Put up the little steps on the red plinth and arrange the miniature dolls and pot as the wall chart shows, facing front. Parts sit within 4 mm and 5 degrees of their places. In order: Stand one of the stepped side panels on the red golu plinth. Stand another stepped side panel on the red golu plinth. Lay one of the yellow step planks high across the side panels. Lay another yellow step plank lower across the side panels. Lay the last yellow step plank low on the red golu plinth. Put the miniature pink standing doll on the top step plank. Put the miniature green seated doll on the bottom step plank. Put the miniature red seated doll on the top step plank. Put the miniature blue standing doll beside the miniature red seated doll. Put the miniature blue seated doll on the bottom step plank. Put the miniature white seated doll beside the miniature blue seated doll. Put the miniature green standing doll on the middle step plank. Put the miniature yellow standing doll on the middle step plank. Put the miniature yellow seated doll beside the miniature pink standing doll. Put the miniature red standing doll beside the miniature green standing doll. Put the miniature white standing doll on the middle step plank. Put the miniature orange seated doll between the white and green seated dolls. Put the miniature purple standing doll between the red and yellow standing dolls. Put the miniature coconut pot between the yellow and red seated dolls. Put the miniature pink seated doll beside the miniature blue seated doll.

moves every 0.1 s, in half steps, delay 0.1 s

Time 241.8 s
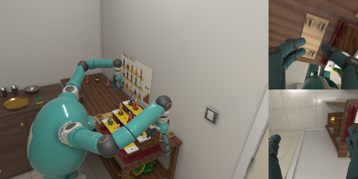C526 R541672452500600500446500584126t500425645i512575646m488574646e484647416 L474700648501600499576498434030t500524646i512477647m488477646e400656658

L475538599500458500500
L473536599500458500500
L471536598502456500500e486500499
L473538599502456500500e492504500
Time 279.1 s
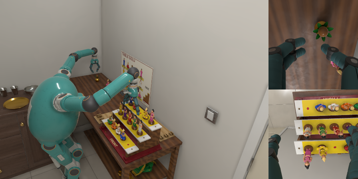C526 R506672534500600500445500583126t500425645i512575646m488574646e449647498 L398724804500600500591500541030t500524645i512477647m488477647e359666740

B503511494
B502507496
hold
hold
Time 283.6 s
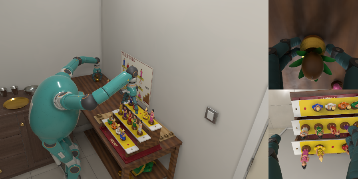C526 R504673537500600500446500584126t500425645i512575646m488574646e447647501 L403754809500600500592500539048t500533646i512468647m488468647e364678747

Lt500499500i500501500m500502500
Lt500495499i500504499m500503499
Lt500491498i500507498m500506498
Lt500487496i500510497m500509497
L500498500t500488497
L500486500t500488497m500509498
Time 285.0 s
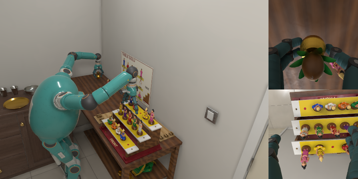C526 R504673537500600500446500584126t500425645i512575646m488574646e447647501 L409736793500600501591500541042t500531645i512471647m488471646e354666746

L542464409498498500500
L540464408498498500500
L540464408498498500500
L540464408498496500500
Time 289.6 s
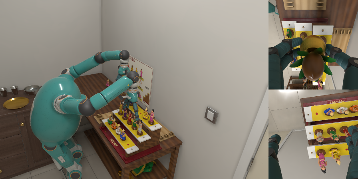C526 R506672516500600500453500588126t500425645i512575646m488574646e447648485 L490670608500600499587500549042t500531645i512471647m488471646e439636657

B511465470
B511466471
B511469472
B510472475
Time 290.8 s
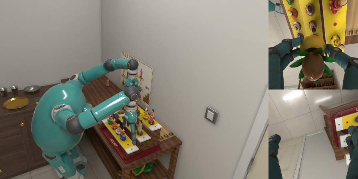C526 R505672470500600500468500595126t500425645i512575646m488574646e442648449 L504670563500600499594500534042t500531645i512471647m488471646e462636621

hold
L505512503
L512526511
L521548517502500500500
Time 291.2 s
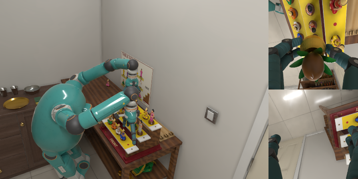C526 R505673470500600500468500595126t500425645i512575646m488574646e442648449 L505671563500600499594500534042t500531645i512471647m488471646e463636621

L530564523502498498500
L535572526502498498500
L537568526502500500500
L539560527502500500500
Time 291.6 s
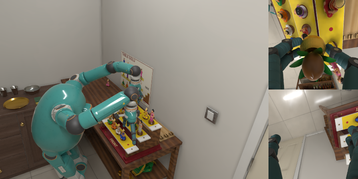C526 R506673470500600500468500595126t500425645i512575646m488574646e442648449 L512686568500600501594499534042t500531645i512471647m488471646e468644626

L541552527
L539546527
L534542523
L523534515
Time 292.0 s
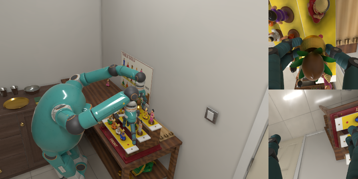C526 R505672470500600500468500595126t500425645i512575646m488574646e442648449 L519696574500600502594499534042t500531645i512471647m488471646e470649628

L511528506
L504522501
L500518500
hold
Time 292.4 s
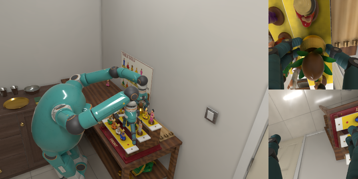C526 R505672470500600500468500595126t500425645i512575646m488574646e442648449 L523703575500600502594499534042t500531645i512471647m488471646e471653629

hold
hold
L500498500
L502496500
L502498502500502498500
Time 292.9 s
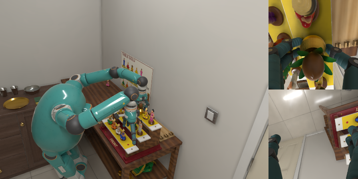C526 R505673470500600500468500595126t500425645i512575646m488574646e442648449 L523704576500600502594499535042t500531645i512471647m488471646e471653629

L500504502
hold
hold
hold
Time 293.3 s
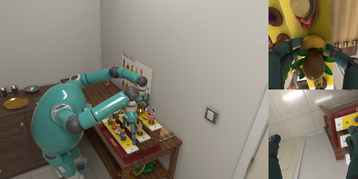C526 R505672470500600500468500595126t500425645i512575646m488574646e442648449 L523704576501600502594498534042t500531645i512471646m488471646e471653629

Lt500494498i500505499m500504499
Lt500499500i500500501m500500501
Lt500501500i500498500m500498500
L500502500t500502500i500497500m500497500
L500502500t500504500i500496500m500496500
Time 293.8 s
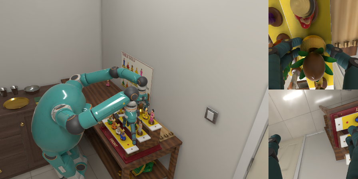C526 R505673470500600500468500595126t500425645i512575646m488574646e442648449 L523704576501600502594498534045t500532646i512470647m488470647e471653629

Lt500508500i500492500m500492500
Lt500510500i500490500m500490500
hold
Lt500504500
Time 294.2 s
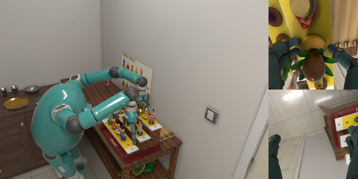C526 R505672470500600500468500595126t500425645i512575646m488574646e442648449 L523704576501600502594498534062t500541646i512462647m488461647e471653630

hold
L500492500
L500478500i500499500
L500456500
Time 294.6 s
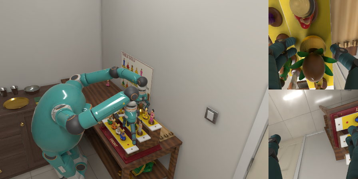C526 R505673470500600500468500595126t500425645i512575646m488574646e442648449 L523704576501600502594498534067t500543646i512459647m488459647e471653629

L498434500
L498422500
L498422500
L494434509500498500500
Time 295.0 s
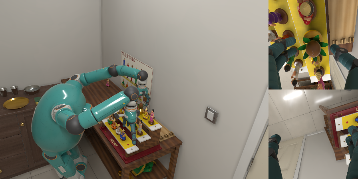C526 R505672470500600500468500595126t500425645i512575646m488574646e442648449 L523691576501600502594498534067t500543646i512458647m488459647e469648626

L484454527
L473470552500496500500
L460478571500494500500
L452482584500492502500
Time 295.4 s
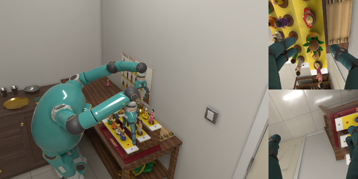C526 R506673470500600500468500595126t500425645i512575646m488574646e442648449 L518679584501600502593498536067t500543646i512458647m488459647e466641636

L447484589500492502500
L447484589500494502500
L449484589500494502500
L452492592500494502500
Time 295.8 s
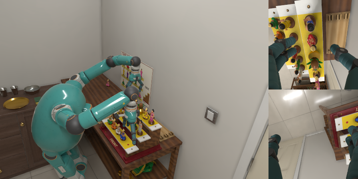C526 R505673470500600500468500595126t500425645i512575646m488574646e442648449 L508676601501600502592498540067t500543646i512458647m488459647e461639654

L456502595500492502500e451502586
L463514597500492500500e450510583
L470524596500494500500e447514579
L474538595500494502500
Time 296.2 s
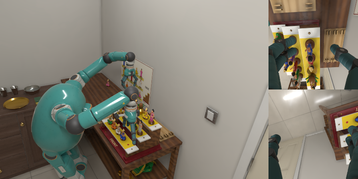C526 R505673470500600500468500595126t500425645i512575646m488574646e442648449 L498677624501600501589498546067t500543646i512458647m488459647e447641678

L479540592500494502500
L483550590500494502500
L483550590500494500500
L483550590502494500500
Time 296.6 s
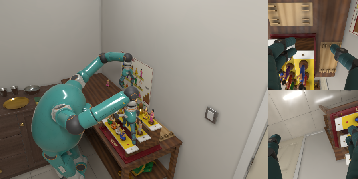C526 R505673470500600500468500595126t500425645i512575646m488574646e442648449 L494685641500600500587499549067t500543646i512458647m488459647e439646689

L483550590502494500500
L483548590500494500500
L483548592500494500500
L483550592500494500500
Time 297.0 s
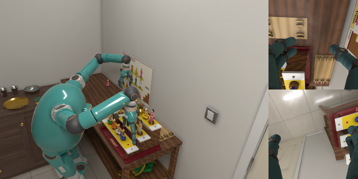C526 R505673470500600500468500595126t500425645i512575646m488574646e442648449 L490697664501600501584499554067t500543646i512458647m488459647e424653701

L481550590500494500500
L481550590
L483550590500496500500
L483550592500494500500
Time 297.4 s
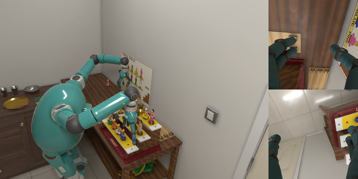C526 R505672470500600500468500595126t500425645i512575646m488574646e442648449 L486707681500600500583500556067t500543646i512458647m488459647e415656705

L483548592500494500500
L483546588500494500500
L482546584502494500500
L486538569502494500500
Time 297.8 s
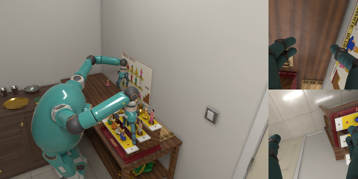C526 R505672470500600500468500595126t500425645i512575646m488574646e442648449 L483718701500600500580500560067t500543646i512458647m488459647e408659707

L492526549
L497514526
L498506510
hold
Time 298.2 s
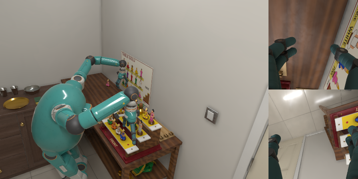C526 R505672470500600500468500595126t500425645i512575646m488574646e442648449 L481724712500600500578500562067t500543646i512458647m488459647e406660708

hold
hold
B499502502
B497507508
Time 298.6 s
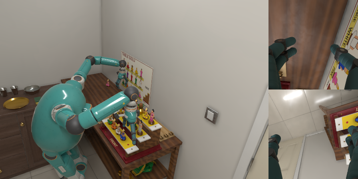C526 R506673470500600500468500595126t500425645i512575646m488574646e442648450 L480724713500600500578500562067t500543646i512458647m488459647e405660708

B495514516
B492521524
B489527531
B488531535
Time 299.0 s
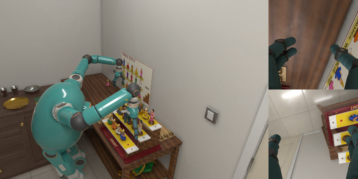C526 R508673486500600500461500592126t500425645i512575646m488574646e446648461 L467724727500600501574500567067t500543646i512458647m488459647e392660717

B487532537
B487532537
B488531536
B489527532
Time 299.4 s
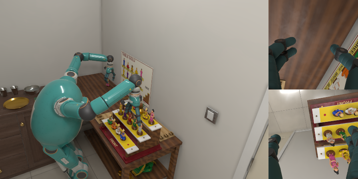C526 R510672514500600500451500587126t500425645i512575646m488574646e451648482 L441724748500600500566500575067t500543646i512458647m488459647e369660730

B491522525
B494515518
B497508510
hold
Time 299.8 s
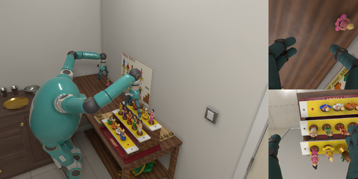C526 R509672529500600500446500584126t500425645i512575646m488574646e452648493 L427724758500600500561500579067t500543646i512458647m488459647e356660736

hold
hold
hold
hold
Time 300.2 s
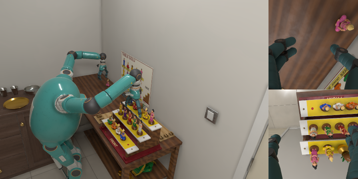C526 R509673528500600500446500584126t500425645i512575646m488574646e452648493 L428724758500600500561500579067t500543646i512458647m488459647e356660736

hold
hold
hold
L505500513
L512500529
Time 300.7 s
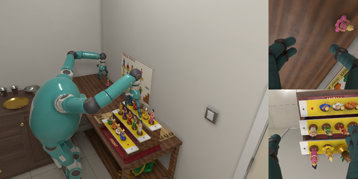C526 R509673528500600500446500584126t500425645i512575646m488574646e452648493 L428724758500600500561500579067t500543646i512458647m488459647e356660736

L523500554
L531500574
L535500585
L534500583
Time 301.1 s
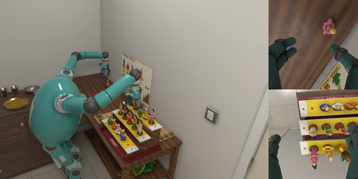C526 R509673528500600500446500584126t500425645i512575646m488574646e452648493 L434724773500600500561500579067t500543646i512458647m488459647e369663737

L526500563
L515500538
L506500518
hold
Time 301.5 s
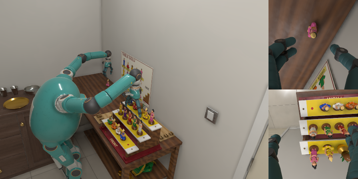C526 R509673528500600500446500584126t500425645i512575646m488574646e452648493 L438724783500600500561500579067t500543646i512458647m488459647e379666736

hold
L500500500500500500500
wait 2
Lt500496500i500504500m500504500
Lt500488500i500512500m500512500
Lt500488500i500512500m500512500
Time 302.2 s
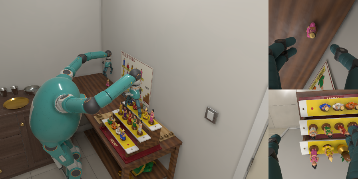C526 R509673528500600500446500584126t500425645i512575646m488574646e452648493 L438724783500600500561500579064t500541646i512460647m488460647e380667736

Lt500488500i500512500m500512500
Lt500498500i500502500m500502500
Lt500494499i500505499m500504499
Lt500498500i500501500m500501500
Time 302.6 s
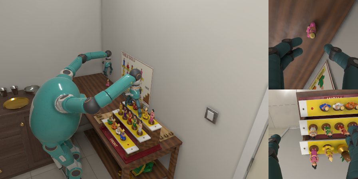C526 R509673528500600500446500584126t500425645i512575646m488574646e452648493 L438724783500600500561500579041t500530646i512471647m488471647e380667736

Lt500495499i500504499m500504499
Lt500498500i500503500m500502500
Lt500498500i500502500
Lt500494498i500505499m500504499
Lt500499500i500501500m500501500
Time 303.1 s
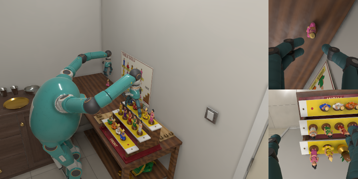C526 R509673528500600500446500584126t500425645i512575646m488574646e452648493 L438724783500600500561500579034t500525645i512475646m488474646e380667736

Lt500496499i500504499m500503499
Lt500501501i500500501m500500501
Lt500502501i500499501
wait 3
L500502500
L500516500
L500532500
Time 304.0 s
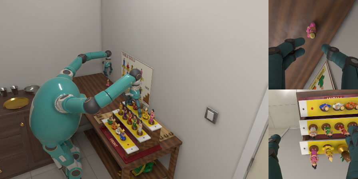C526 R509672528500600500446500584126t500425645i512575646m488574646e452648493 L438724783500600500561500579032t500525645i512476647m488476647e380667736

L500552500500502500500
L498566500
L498570498
L500564498
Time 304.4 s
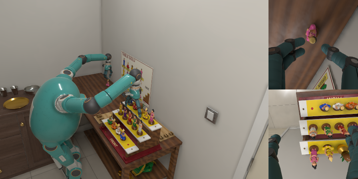C526 R509673528500600500446500584126t500425645i512575646m488574646e452648493 L438735783500600500562500578032t500525645i512476647m488476647e379670737

L500552500
L500538500
L500520500
hold
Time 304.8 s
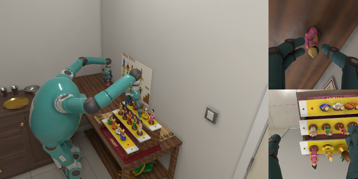C526 R509673528500600500446500584126t500425645i512575646m488574646e452648493 L438747783500600500562500578032t500525645i512476647m488476647e380675737

hold
hold
Lt500495500i500505500m500505500
hold
Lt500495500i500506500m500505500
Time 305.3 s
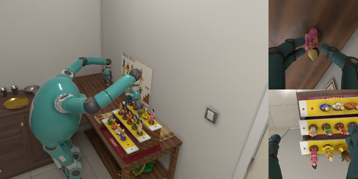C526 R509673528500600500446500584126t500425645i512575646m488574646e452648493 L438747783500600500562500578028t500523645i512478647m488478647e380675737

Lt500495500i500506500m500505500
Lt500495500i500506500m500505500
Lt500495500i500506500m500505500
Lt500495500i500506500m500505500
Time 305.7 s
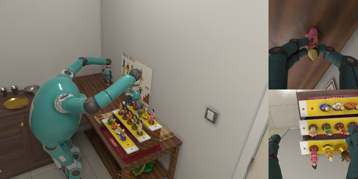C526 R509673528500600500446500584126t500425645i512575646m488574646e452648493 L438747783500600500562500578016t500517645i512484647m488483647e380675737

Lt500495500i500506500m500505500
Lt500501500i500501499m500502500
Lt500496498i500504498m500503498
Lt500492496i500507497m500506497
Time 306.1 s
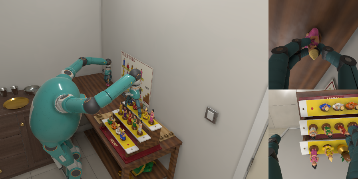C526 R509673528500600500446500584126t500425645i512575646m488574646e452648493 L438747783500600500562500578011t500515646i512487647m488486647e380675737

Lt500488495i500509497m500507497
L500492500
L500478500i500508497
L501458496
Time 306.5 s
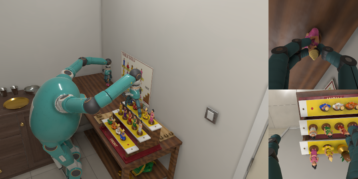C526 R509673528500600500446500584126t500425645i512575646m488574646e452648493 L438746783500600500562500578009t500514645i512488647m488487646e380675737

L501442486
L504442462
L506458434500502500500e462460498
L506470413e459468500
